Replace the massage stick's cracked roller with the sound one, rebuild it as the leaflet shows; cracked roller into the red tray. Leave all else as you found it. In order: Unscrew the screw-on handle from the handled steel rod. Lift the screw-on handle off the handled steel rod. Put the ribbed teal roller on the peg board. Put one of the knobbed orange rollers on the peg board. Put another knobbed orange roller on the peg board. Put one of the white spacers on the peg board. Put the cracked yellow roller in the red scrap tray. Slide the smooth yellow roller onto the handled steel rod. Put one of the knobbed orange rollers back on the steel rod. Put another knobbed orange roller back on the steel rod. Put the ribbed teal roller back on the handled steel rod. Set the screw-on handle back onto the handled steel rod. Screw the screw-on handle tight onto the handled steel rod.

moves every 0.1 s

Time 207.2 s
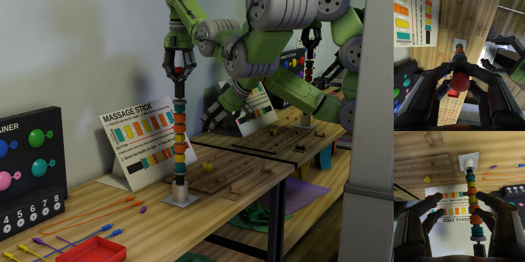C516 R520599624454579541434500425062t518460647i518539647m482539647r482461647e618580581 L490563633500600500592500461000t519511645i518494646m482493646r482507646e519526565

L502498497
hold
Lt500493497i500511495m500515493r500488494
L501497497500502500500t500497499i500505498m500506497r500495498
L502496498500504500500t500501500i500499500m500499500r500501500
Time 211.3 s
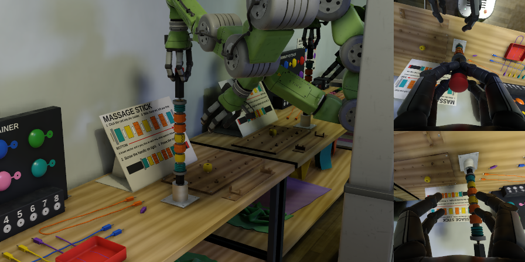C516 R520599624454579541434500425062t518460647i518539647m482539647r482461647e618580581 L490563633501600500467500406000t518507646i518493646m482490645r482507645e519522565

L500498498500453500500m500513495e500500501
L500497498500453500500m500512495e500499500
L501498498500453500500e500499500
L501498498500453501500r500487494e500499500
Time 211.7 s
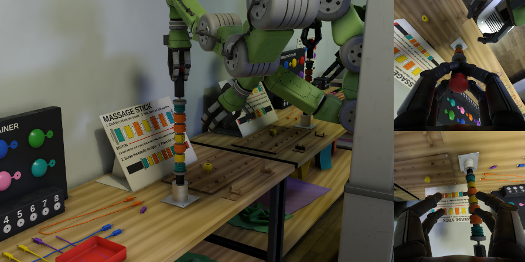C516 R520599624454579541434500425062t518460647i518539647m482539647r482461647e618580581 L490563633501600500536500407000t519507645i518493645m482491645r482506645e519522565

L501499498500453501500e500502501
L500498498500455500500
L500498498501462500500
L500498498501471500500
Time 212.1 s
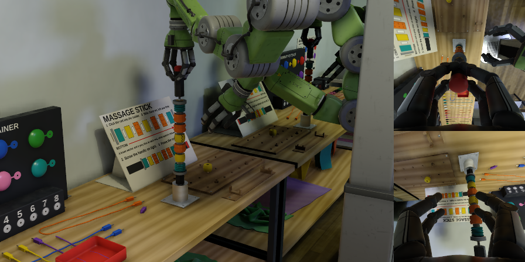C516 R520599624454579541434500425062t518460647i518539647m482539647r482461647e618580581 L490562633500600500585500447000t519507645i518493645m482491645r482506645e519524565

L501499498500484500500
hold
Lt500493497i500512495m500509496r500489495
Lt500494498i500509496m500507497r500492497
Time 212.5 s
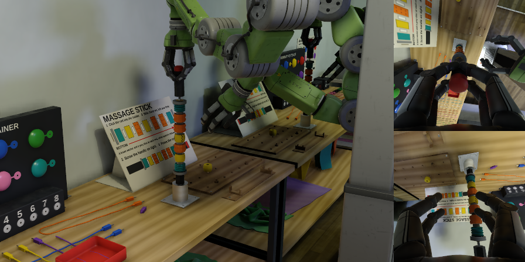C516 R520599624454579541434500425062t518460647i518539647m482539647r482461647e618580581 L490562633500600500592500460000t519507645i518493645m482491645r482506645e519525565

hold
L500497498
L500496498i500510496r500490496
L500495498
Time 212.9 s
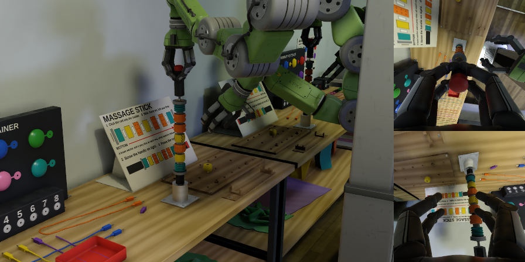C516 R520599624454579541434500425062t518460647i518539647m482539647r482461647e618580581 L490562633500600500592500460000t519507646i518493646m482490645r482506646e519524565

L501493498
L500488498t499493497i500513495m500510496r500489495
R500498498 L498485496500499500500t499492496i501514494m501512495r501487494
R496492496 L490488490500497500500t499490495i501516492m501513494r501486493
